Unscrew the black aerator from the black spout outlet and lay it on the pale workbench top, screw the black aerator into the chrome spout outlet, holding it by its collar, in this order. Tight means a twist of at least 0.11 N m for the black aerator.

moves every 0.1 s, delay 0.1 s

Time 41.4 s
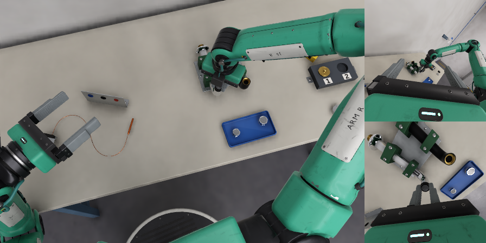C570 R526718357500600500587501451021e592605323 L449644308568508573570464439110e389728251

R502500498499517499500
R501500498500519499500e501505502
R501500498500531499500e503507502
R502500498500544500500
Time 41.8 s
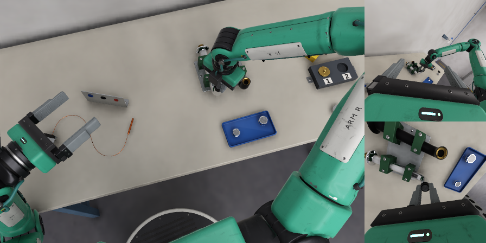C570 R526718357500600500568500427021e592606323 L449644308568508573570464439110e389728251

R502500498500550499500
R502500499499548499500e485489502
R502500499499530499500
hold
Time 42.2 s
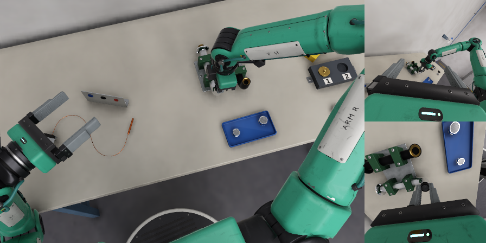C570 R526718357499600500506500400021e588601323 L449644308568508573570464439110e389728251

hold
R502500499500500499500
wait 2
R500499499500500500500
hold
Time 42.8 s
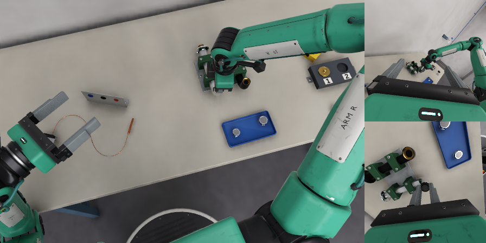C570 R526718357500600500501500400021e587601322 L449644308568508573570464439110e389728251

hold
hold
R500499499500500500500
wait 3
R500499499500500500511
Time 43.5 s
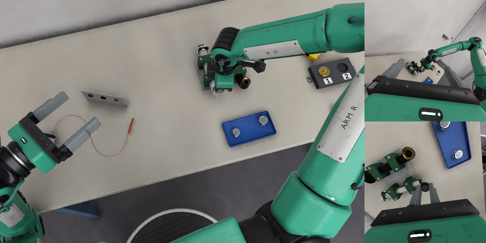C570 R526718357500600500501500400021e587601323 L449644308568508573570464439110e389728251

hold
hold
R500499498500485500500
R501500498500464499500
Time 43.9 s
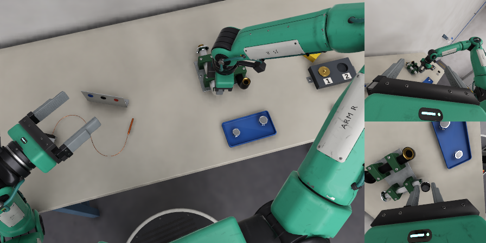C570 R526718357500600500510500401032e588602323 L449644308568508573570464439110e389728251

R501500498500453500500
R500500499500450500500
R500499499500449500500
R499499499500449500500e511515503
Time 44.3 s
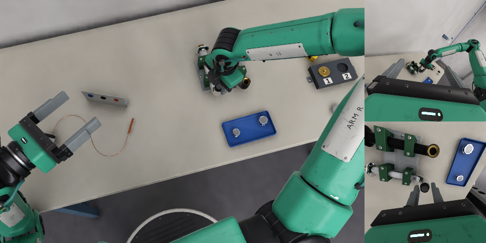C570 R527718357500600500575500434032e593607323 L449644308568508573570464439110e389728251

R499499498500450500500
R500499499500450501500
R499499499500449501500
R499499499500449500500
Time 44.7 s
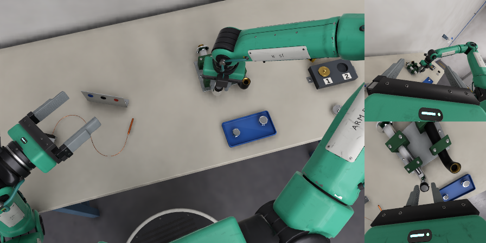C570 R527718357500600500600500505032e597612324 L449644308568508573570464439110e389728250

R500499498501449500500e506510501
R499498498500449501500
R500499498500450500500
R499499499500450500500
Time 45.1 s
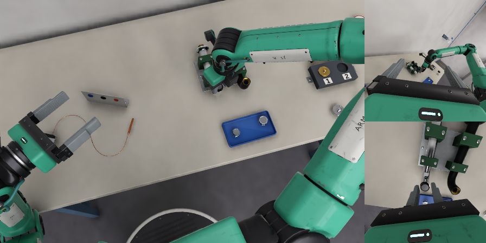C570 R527718357500600500568500573032e600615324 L449644308568508573570464439110e389728251

R499499499500449500500e505510502
R499499499500449501500
R500499498500449501500
R500498499500450500500
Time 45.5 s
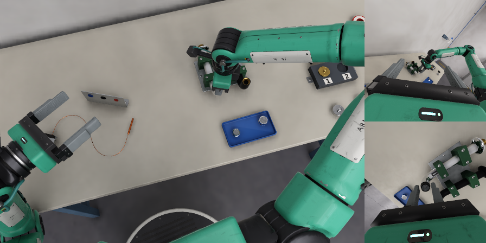C570 R527718357500600500497500600032e602619324 L449644308568508573570464439110e389728250

R500499499500450500500
R499499499500449500500
R499499498500449500500e496496501
R500499498500449500500
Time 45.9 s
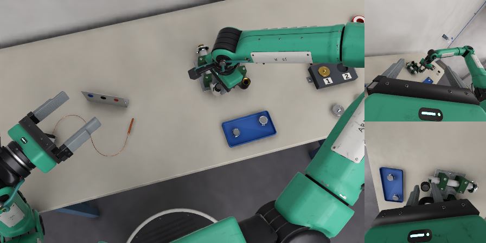C570 R527718357500600500428500569032e602619324 L449644308568508573570464439110e389728251

R499498499500449500500
R500499499500450501500
R500499499500463501500
R500499498500484500500
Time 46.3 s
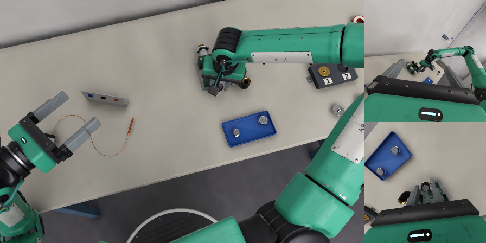C570 R527718357499600500400499507032e603620324 L449644308568508573570464439110e389728251

hold
R499499499500500500482
hold
hold
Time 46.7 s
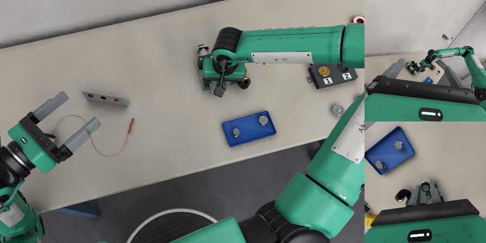C570 R527718357500600500400500504023e603620324 L449644308568508573570464439110e389728251

hold
hold
R500499499500514499500
R500499499500535499500e496497502
R500499499500548499500
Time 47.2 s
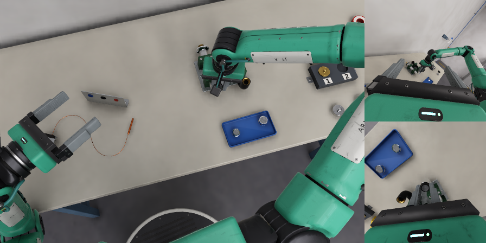C570 R527718357500600499404500529023e602620324 L449644308568508573570464439110e389728251

R501499499501551500500
R501499499501551500500e496494500
R501499499500551499500
R501499499500552499500
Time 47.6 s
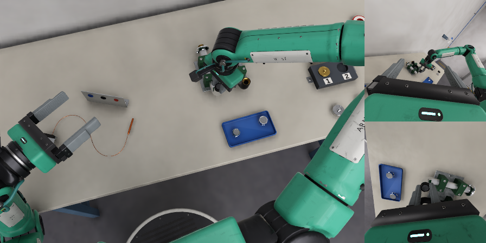C570 R527718357499600500452500588023e601617324 L449644308568508573570464439110e389728251

R501499499500552499500e494494501
R501499499500552499500
R501499499500552499500
R502499498500552499500
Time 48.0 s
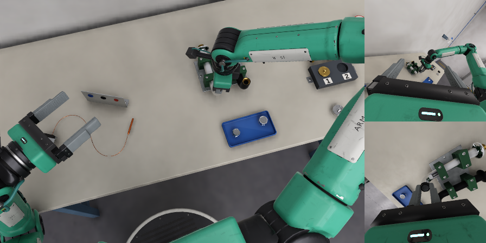C570 R526718357500600500529500596023e598613324 L449644308568508573570464439110e389728251

R502499498500552499500e493492501
R502499498500551499500
R502499498500551500500
R502499498500552499500
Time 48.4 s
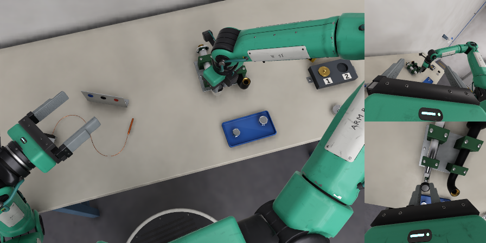C570 R526718357499600501588500547023e595609323 L449644308568508573570464439110e389728250

R502499498499552499500
R502499498499552499500e490492501
R502499498500552499500e498501502
R502499498500552499500
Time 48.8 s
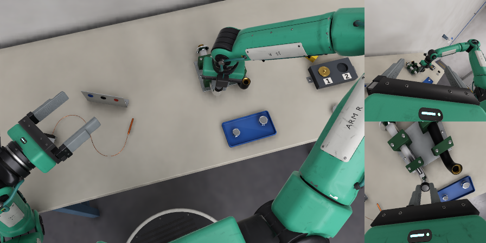C570 R526718357500600500595500470023e592606323 L449644308568508573570464439110e389728250

R502499498500551499500e496499501
R501499498500551499500e499503502
R502499498500552500500
R501499498499552500500e497500502
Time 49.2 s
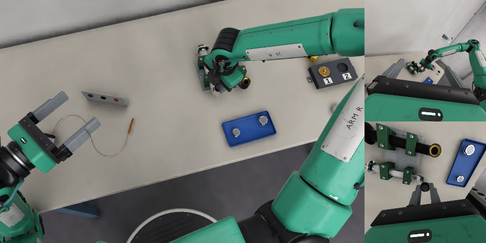C570 R526718357499600500546501411023e591604323 L449644308568508573570464439110e389728250

R501499499499551499500e498502502
R501499499500538499500
R501499499500517499500
hold
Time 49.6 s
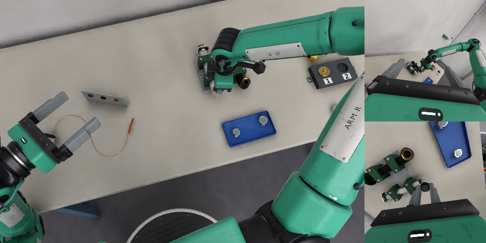C570 R526718357500600500494500400023e590604323 L449644308568508573570464439110e389728251

hold
R501499499500500500510
hold
hold
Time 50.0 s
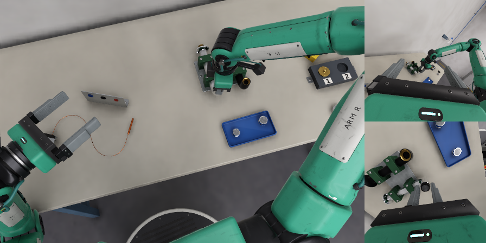C570 R527718357500600500493500400033e590604323 L449644308568508573570464439110e389728251

hold
R500499498500495499500
R500499498500476500500
R499499499500458500500e510514503
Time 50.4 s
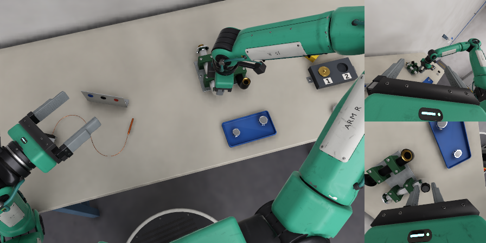C570 R527718356500600500509500400033e591605323 L449644308568508573570464439110e389728251

R499499499500451500500
R500499499500450500500
R500499498500450500500
R499499498500450501500
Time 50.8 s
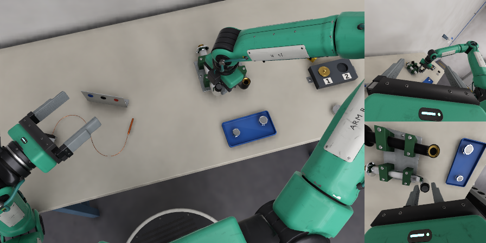C570 R527718357500600500575500434033e595610323 L449644308568508573570464439110e389728251

R499499498500450500500e508512502
R499499499500450500500
R500499499500450500500
R500499499500450501500
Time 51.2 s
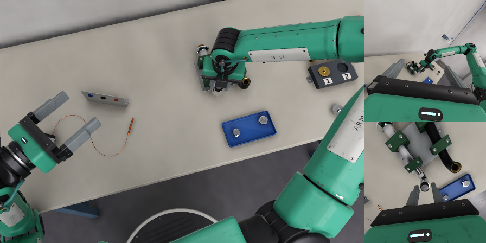C570 R527718357500600500600500504033e599614324 L449644308568508573570464439110e389728251

R499499498500449501500
R499498499500449500500e504509502
R499498499501450500500
R500499499500450501500
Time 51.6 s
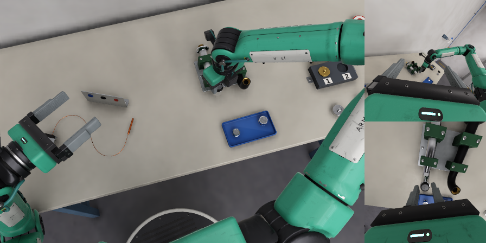C570 R527718357500600500569500573033e601618324 L449644308568508573570464439110e389728251

R500499499500450500500
R499499499500450500500
R499499498500450500500e503508502
R500499498500450501500e499501501
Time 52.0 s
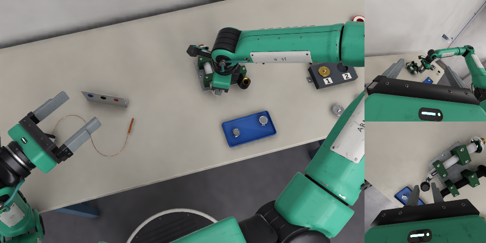C570 R527718357500600500499500600033e602620324 L449644308568508573570464439110e389728251

R500499499500450501500
R499498499500450500500
R500499498500450500500
R500499499500450500500
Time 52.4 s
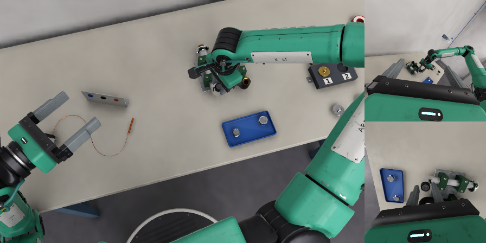C570 R527718357500600500430500571033e603620324 L449644308568508573570464439110e389728250

R499499499500450500500
R499499499500454500500e495493501
R500498498500473500500
hold
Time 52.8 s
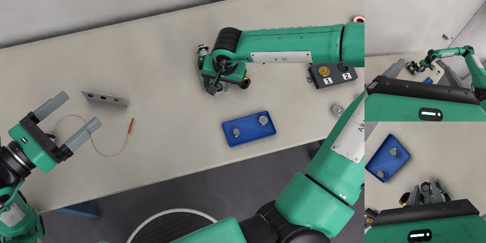C570 R527718357500600500402500518033e602619324 L449644308568508573570464439110e389728251

R500499499500499500500
R500499499500500500481
R500499499
hold
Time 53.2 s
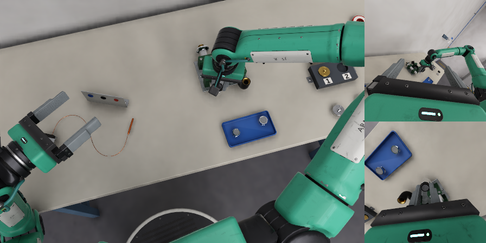C570 R527718357500600499401500517021e602619324 L449644308568508573570464439110e389728251

hold
R500499498501505500500
R500499498500523500500
R501499498500541500490
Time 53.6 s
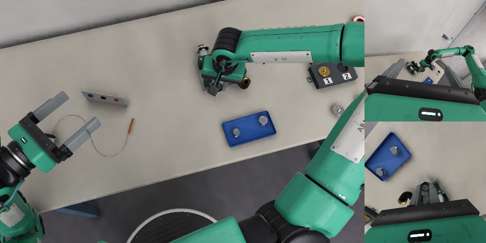C570 R527718357499600500405499531021e602618324 L449644308568508573570464439110e389728251

R501499499500549499500
R501499499500551499500
R501499499500551499500
R501499499500551499500
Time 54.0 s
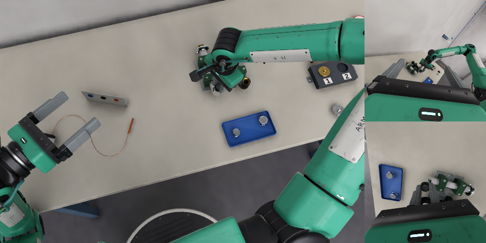C570 R527718357499600500452500588021e599614324 L449644308568508573570464439110e389728251

R501499498500551499500e493493501
R501499499500551499500
R501499499500551500500
R501499499500551500500
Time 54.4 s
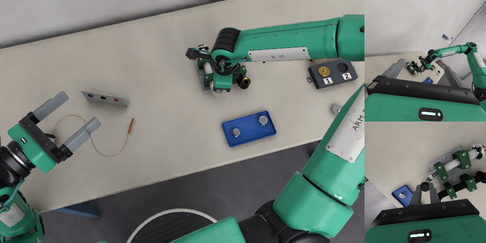C570 R526718357499600501526500596021e596610323 L449644308568508573570464439110e389728251

R502499499499551499500
R502499499499551499500
R502499499500551499500e489490501
R502499499500551499500e496498502
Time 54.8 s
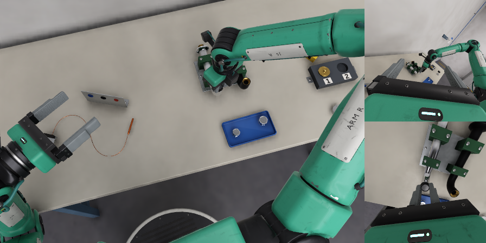C570 R526718357500600500586500551021e592605323 L449644308568508573570464439110e389728251

R502499499500551499500e498501502
R502499499500551499500e497500501
R502499499500550499500e499502502
R502499499500550499500
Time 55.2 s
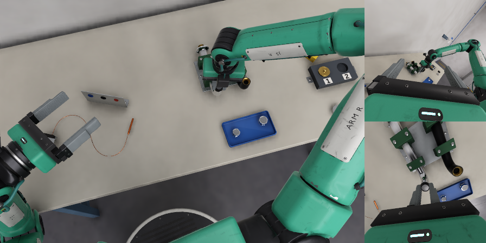C570 R526718357499600500597500478021e592606323 L449644308568508573570464439110e389728251

R502499499500551499500e497500502
R502499499500551499500e499503502
R502499499500551499500e498501501
R502499499500551499500e499503502
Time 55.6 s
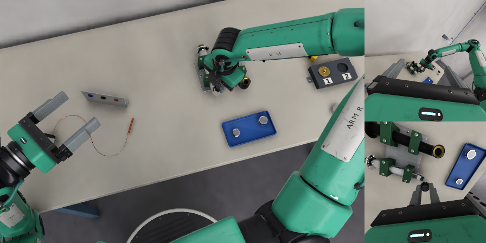C570 R526718357499600500555500416021e592605323 L449644308568508573570464439110e389728250

R502499499500551499500
R502499499500546499500
R502499499500528499500e492496501
hold
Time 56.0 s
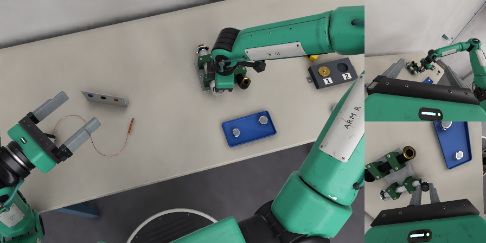C570 R526718357500600500496500400021e590603323 L449644308568508573570464439110e389728251

hold
hold
R500499499500500500500
hold
hold
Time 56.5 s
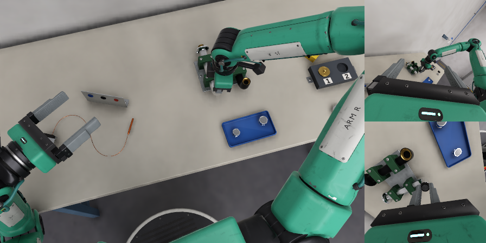C570 R526718357499600500495500400021e590604323 L449644308568508573570464439110e389728251

hold
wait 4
R500499499500500500511
hold
R499499499500499500500
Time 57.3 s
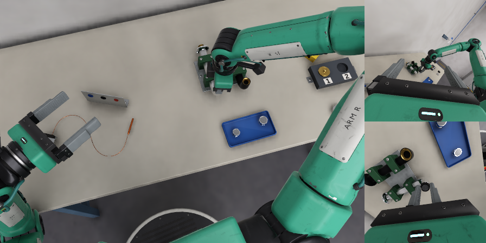C570 R526718357499600500495500400032e590604323 L449644308568508573570464439110e389728251

R500499498500485499500
R501499498500465499500
R501499498500453500500
R501499499500450500500
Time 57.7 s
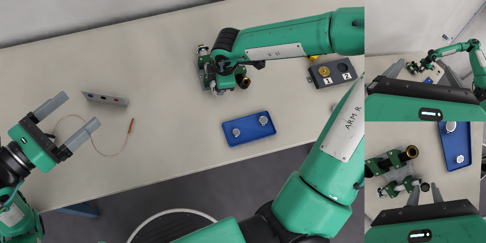C570 R527718356500600500530500405032e593606323 L449644308568508573570464439110e389728251

R500499499500449500500e510515503
R499499499500449500500
R499499499500450500500
R499499498500450501500
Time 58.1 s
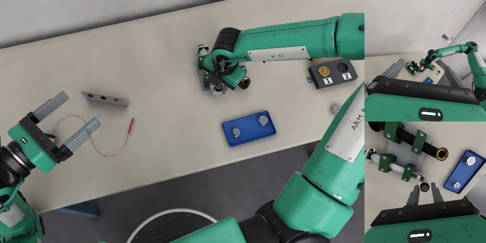C570 R527718357500600500588500453032e597611324 L449644308568508573570464439110e389728251

R499499498500450501500
R500499499500450500500e505511502
R500499499500449500500
R499499499500449500500
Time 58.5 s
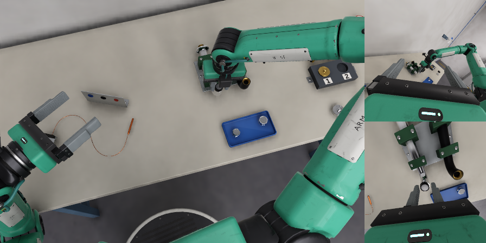C570 R527718357500600500596500527032e600616324 L449644308568508573570464439110e389728251

R499499499500450501500
R499499498500450501500e505509501
R500499498501450500500
R500499499501450500500
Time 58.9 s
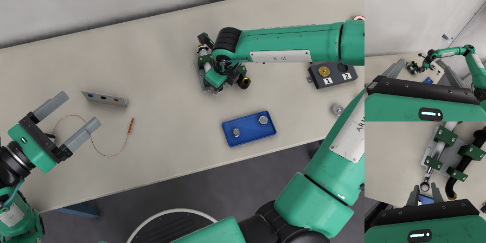C570 R527718356500600500550500587032e602619324 L449644308568508573570464439110e389728251

R499499499500449500500e503508502
R499499499500449500500
R500499499500450500500e496496501
R500499499500450500500
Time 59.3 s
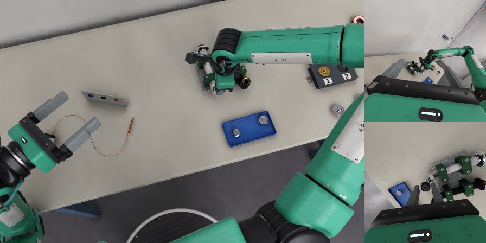C570 R527718357500600500475500597032e602620324 L449644308568508573570464439110e389728251

R499498498500450500500
R500499498500450500500
R500499499500449500500
R499499499500450500500e496498502
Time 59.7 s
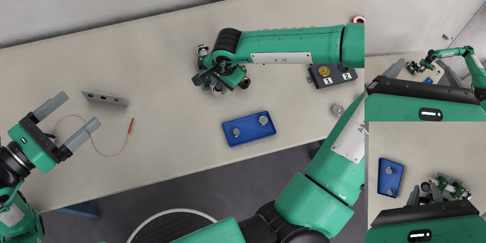C570 R527718357500600500415500552032e603621324 L449644308568508573570464439110e389728251

R499499499500465500500e492492502
R499498498500486500500
hold
R500499499500500500482
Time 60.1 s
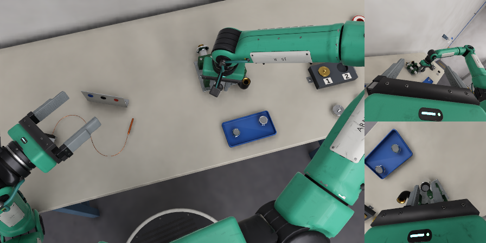C570 R527718356500600500401500514032e601618324 L449644308568508573570464439110e389728251

hold
hold
hold
R501499499500501500500
R501499499500516500500
